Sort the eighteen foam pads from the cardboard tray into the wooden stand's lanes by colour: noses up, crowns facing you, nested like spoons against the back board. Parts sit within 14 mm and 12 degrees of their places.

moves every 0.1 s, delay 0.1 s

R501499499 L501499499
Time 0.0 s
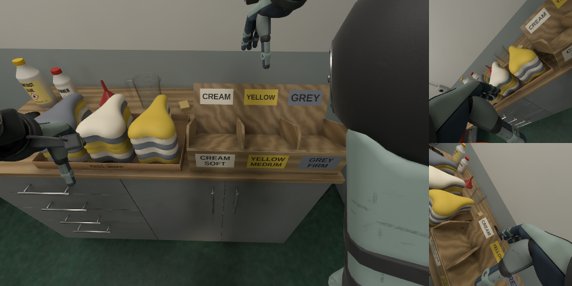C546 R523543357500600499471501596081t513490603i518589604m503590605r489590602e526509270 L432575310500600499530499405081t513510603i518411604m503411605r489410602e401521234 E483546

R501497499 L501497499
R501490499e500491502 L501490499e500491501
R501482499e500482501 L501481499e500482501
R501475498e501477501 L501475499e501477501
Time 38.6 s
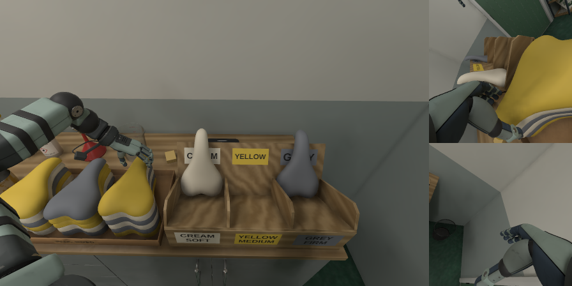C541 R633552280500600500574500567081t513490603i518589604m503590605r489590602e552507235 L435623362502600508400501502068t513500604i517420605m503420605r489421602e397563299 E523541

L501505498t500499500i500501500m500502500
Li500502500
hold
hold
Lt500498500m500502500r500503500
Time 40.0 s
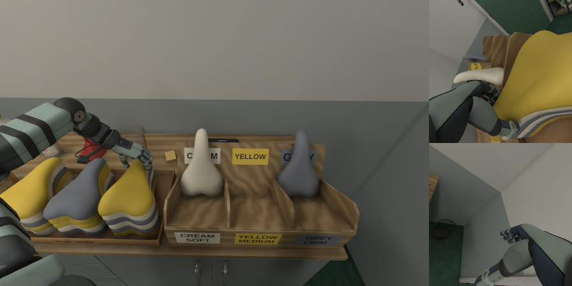C541 R633552280500600500574500567081t513490603i518589604m503590605r489590602e552507235 L435625362502600508400501502051t513494605i517429606m503431605r489434602e396564299 E523541

L500498498t501477496i500510499m500505499r501503500
L501492498t501477496i500513499m500508499
L501484499i500514499m500509499
L501472499r500504500
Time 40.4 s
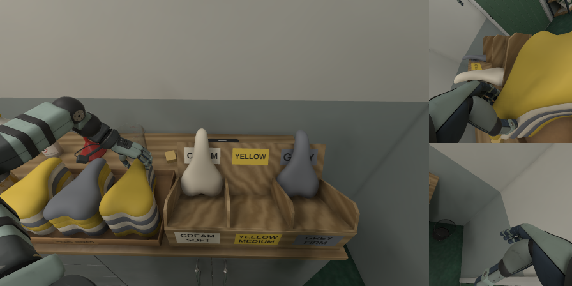C541 R633552280500600500574500567081t513490603i518589604m503590605r489590602e552507235 L435624361502600508400501502046t513488604i517429605m503430605r490433602e396563299 E523541

L503462498501500500500i500512499r500504500
L511456498503500500500
L521455499505500500500
L533459499507500500500r500504499
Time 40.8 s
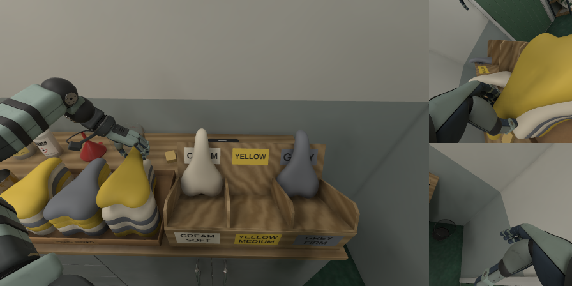C541 R633552280500600500574500567081t513490603i518589604m503590605r489590602e552507235 L437610362502599510400502502043t513488604i517431605m503433605r490434602e397558298 E523541

L541467500509500500500
L547475501511500500500
L550480501512501500500
L552485500513501499500
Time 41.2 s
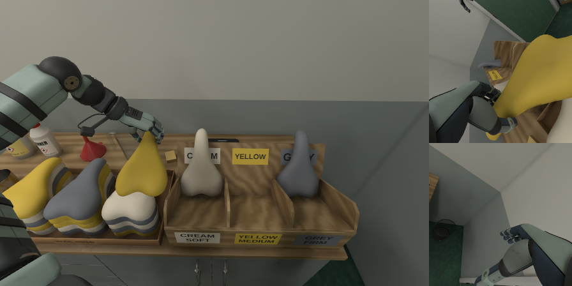C541 R633552280500600500574500567081t513490603i518589604m503590605r489590602e552507235 L453595363501597523400501502041t513486604i517432606m503433605r489436602e399553298 E523541

L552488500514500499500
L553491500514500499500t501479495i500514498m500509498r500504500
L553492500514500500500
L554494500514500500500
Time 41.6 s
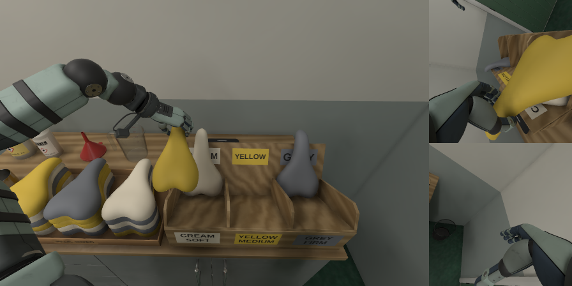C541 R633552280500600500574500567081t513490603i518589604m503590605r489590602e552507235 L478590365501590544400500503038t513485604i517433606m503435605r489437602e405548302 E523541

L554495500514501499500
L554497499515501499500
L553498499515500500500t500480495r500503500
L553499499516500500500
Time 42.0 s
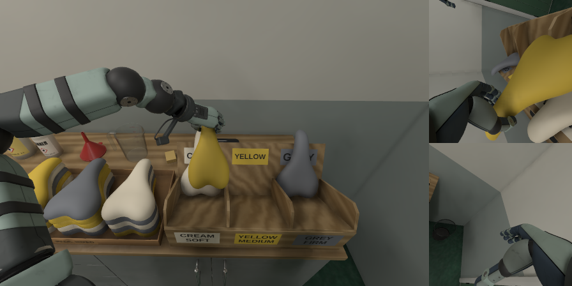C541 R633552280500600500574500567081t513490603i518589604m503590605r489590602e552507235 L498588366502580559400500503036t514484604i517435605m503436605r489438602e413543306 E523541

L553499499516501500500
L552498499516501500500m501506499r500504499e544491514
L549498498516500500500e545494513
L538499498513500499500
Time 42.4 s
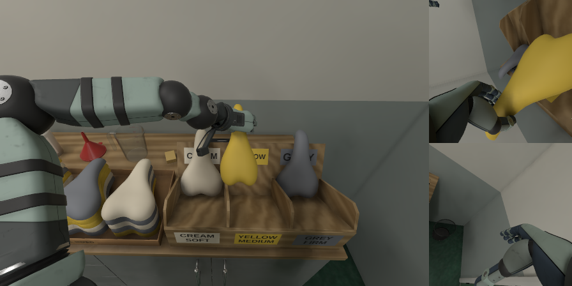C541 R633552280500600500574500567081t513490603i518589604m503590605r489590602e552507235 L520587367502565576400498503034t513483604i517436605m503437605r489439602e431537312 E523541

L526499497509501499500
L511499498505500500500
hold
L498499499
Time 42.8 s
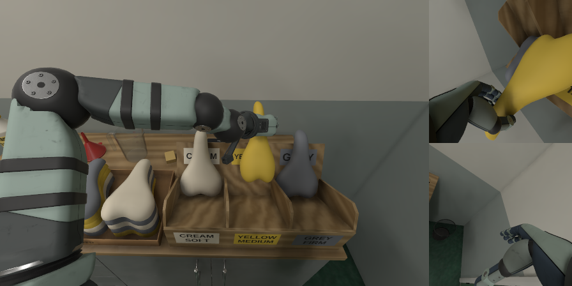C541 R633553279500600500574500567081t513490603i518589604m503590605r489590602e551507235 L532587367502553585400498503032t513482604i517436605m504438605r489440601e442535314 E523541

L499499499t499480495i500512498m500507499
L500501499
L499508499
L499518499
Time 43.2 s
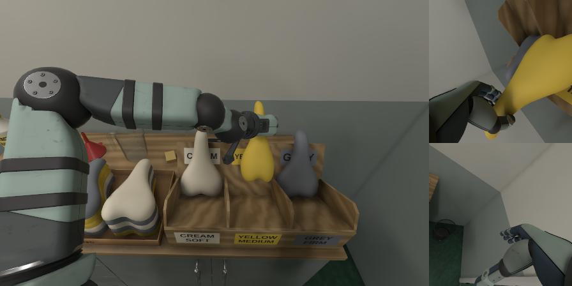C541 R633553279500600500574500567081t513490603i518589604m503590605r489590602e552507235 L533587367502553585400498503031t513481604i518437605m503438605r489440601e443535314 E523541

L498532500501501501500
L497543500
L497547501501501501500e505526515
L498546503e506526514
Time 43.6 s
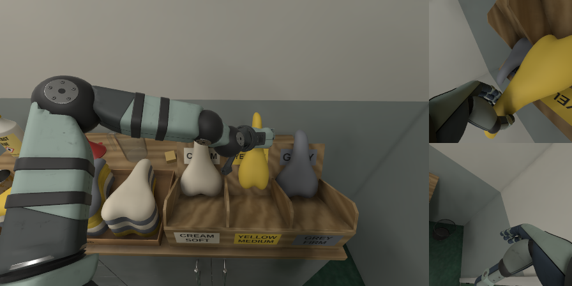C541 R633553280500600500574500567081t513490603i518589604m503590605r489590602e551507235 L532600367502552585400497504029t512480604i518438605m503439605r489440601e444541318 E523541

L498535508500500501500t501482495m500507498r501504500e505523511
L499522511
L499514511
L500509508t501487497i500508498m500504499
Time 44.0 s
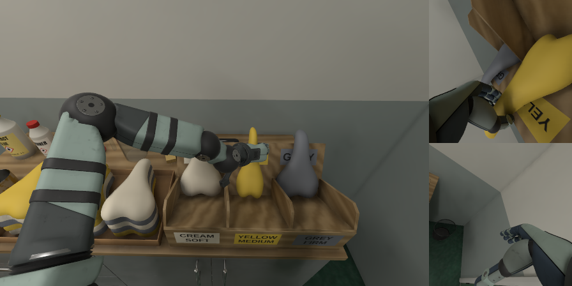C541 R633552279500600500574500567081t513490603i518589604m503590605r489590602e551507234 L532615370501552585400496504028t512480604i518439605m503440605r490441602e446549322 E523541

L500503504t500495499i500502500m500501500r500501500
Lt499500500i500499500m500499500r500499500
L499499499t499501500r500498500
Li500499500m500499500r500498500
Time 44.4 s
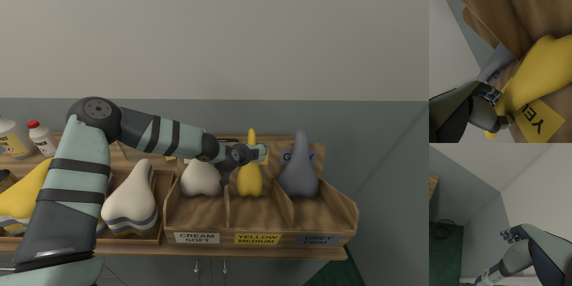C541 R633552279500600500574500567081t513490603i518589604m503590605r489590602e551507234 L532617373502552585400496504029t513481604i518438606m503439605r490441602e446551323 E523541

Lt500501500i500499500m500498500r500498500
Lt500502500i500497500m500496500r500497500
Lt500508500i500493500m500493500r500493500
Lt500511500i500491500m500491500r500490500
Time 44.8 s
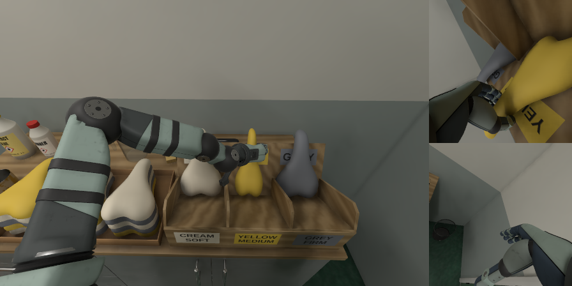C541 R633552279500600500574500567081t513490603i518589604m503590605r489590602e551507235 L532617373502552585400496504034t512483604i518436606m503437605r490438602e446551323 E523541

Lt500512500i500490500m500489500r500488500
Lt500511500i500491500m500490500r500489500
Li500495500m500494500
hold
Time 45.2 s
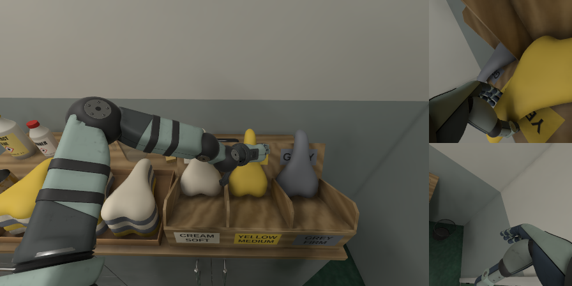C541 R633552279500600500574500567081t513490603i518589604m503590605r489590602e551507235 L532617373502552585400496504058t512495604i518425606m503425605r490425602e446551323 E523541

hold
hold
hold
L500494493t500503500i500496500m500496500r500496500
L499487487
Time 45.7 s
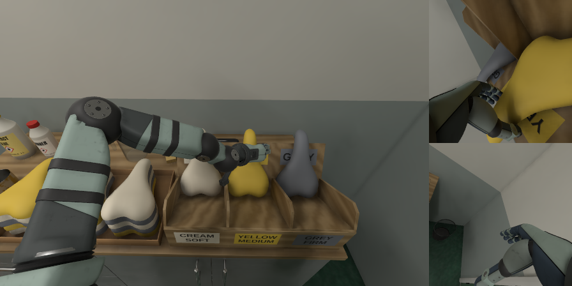C541 R633552279500600500574500567081t513490603i518589604m503590605r489590602e551507234 L532617372501552585400496504065t512500604i518422606m503422605r490421602e446551323 E523541

L494478481499500500500
L486474478497500500500
L469478485493500500500
L454486495490500500500e452498487
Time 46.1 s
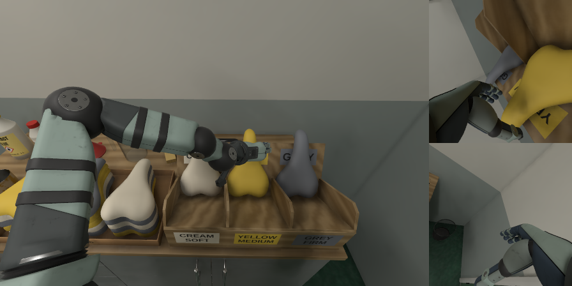C541 R633552279500600500574500567081t513490603i518589604m503590605r489590602e551507235 L528608365502555584400496505071t512502604i518419606m503419605r490418602e442545320 E523541

L446492501488499500500e446506485
L445494502488499500500
L446494501488499500500
L447495500488499500500
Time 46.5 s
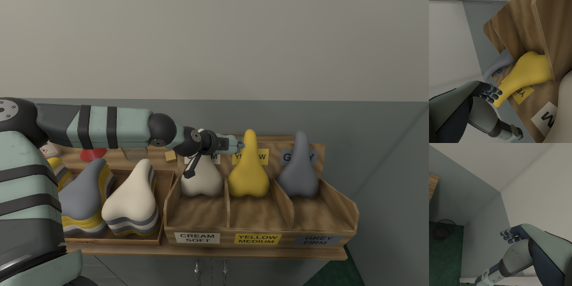C541 R633553280500600500574500567081t513490603i518589604m503590605r489590602e552507235 L503605365501570572400497504071t512502604i518419606m503419605r490418602e416547310 E523541

L447495499489499501500
L446496499489499501500
L447497499489499500500
L447498500490499500500
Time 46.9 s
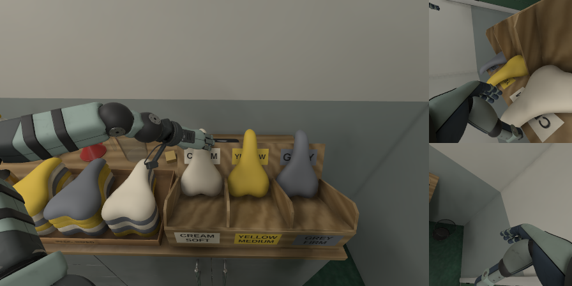C541 R633553280500600500574500567081t513490603i518589604m503590605r489590602e552507235 L483604365501580561400498504071t512502604i518419606m503419605r490418602e403553302 E523541

L447499500490500501500
L446499500490500501500
L447499500490499501500e489519491
L447500499490499501500e493517495
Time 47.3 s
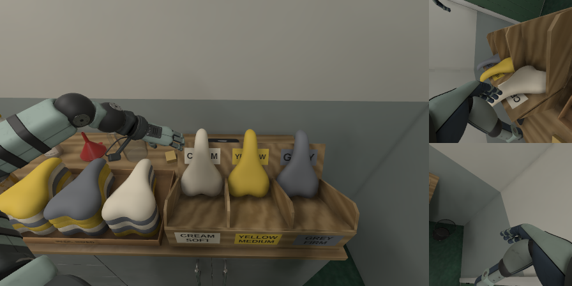C541 R633552280500600500574500568081t513490603i518589604m503590605r489590602e552507235 L460605364501588548400499504071t512502604i518419606m503419605r490418602e393562294 E523541

L446501499490499501500e497507497
L446501499490499501500
L447502499490499501500
L447504499490499502500
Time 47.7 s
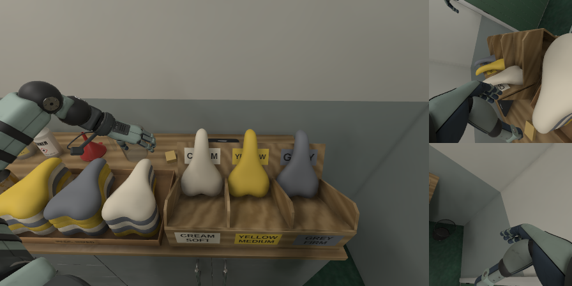C541 R633552280500600500574500567081t513490603i518589604m503590605r489590602e552507235 L435606363502594533400501504071t512502604i518419606m503419605r490418602e391567292 E523541

L447505500490499502500
L450507500491499502500e517469512
L456507500493499502500e520465512
L461505499494499502500e521469512
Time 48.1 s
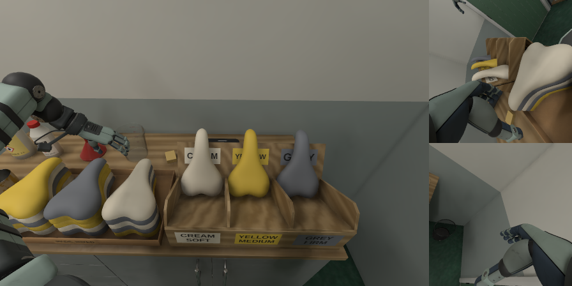C541 R633552280500600500574500567081t513490603i518589604m503590605r489590602e552507235 L416609363501598521400501502071t512502604i518419606m503419605r490418602e395559295 E523541

L465506498494500501500e522480516
L462512498494500501500e520494519
L460518498494500501500e514509520
L469520498495500500500e505515512
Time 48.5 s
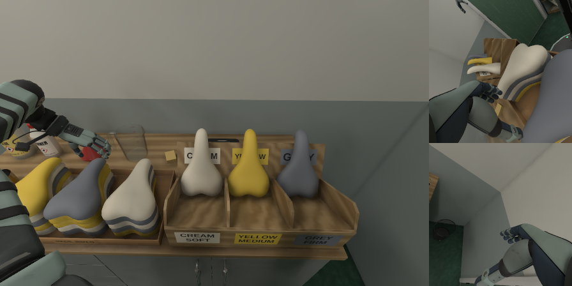C541 R633552280500600500574500567081t513490603i518589604m503590605r489590602e552507235 L397614363500599511400500502071t512502604i518419606m503419605r490418602e404552304 E523541

L482519497497500500500e498514505
L492512497e497508501
Le499503500
hold
